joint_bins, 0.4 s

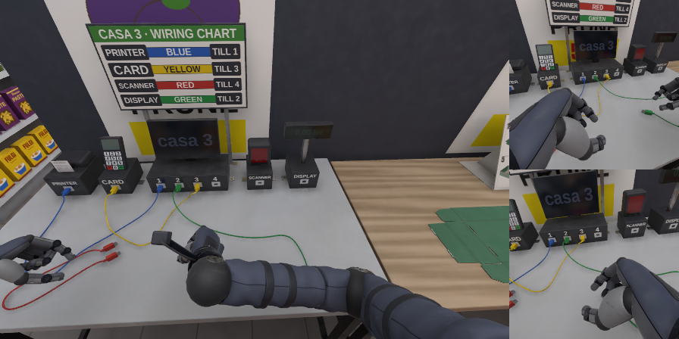R joints 36 11 -70 117 -7 -94 118, 462 86 122, 31 57 -76, 86 -51 -4, 16, tips 15 25 124, 15 69 125, 6 43 74, -10 40 66, -21 39 60. L joints -18 63 19 111 105 -55 2, 443 329 178, -3 -65 -76, -98 17 -11, 13, tips 14 -27 124, 15 -67 125, 7 -44 74, -10 -40 66, -21 -39 59. Torso joints 730. Base. Head -12 40. Camera 134 -18 632, 75 -16 -64, -21 -98 0

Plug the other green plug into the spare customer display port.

128 128 128 128 128 128 128 42 128 128 128 128 128 128 128 128 128 128 128 128 128 128 128 128 128 128 128 128 128 128 35 128 128 128 128 128 128 128 128 128 128 128 128 128 128 128 128 128 128 101 128 128
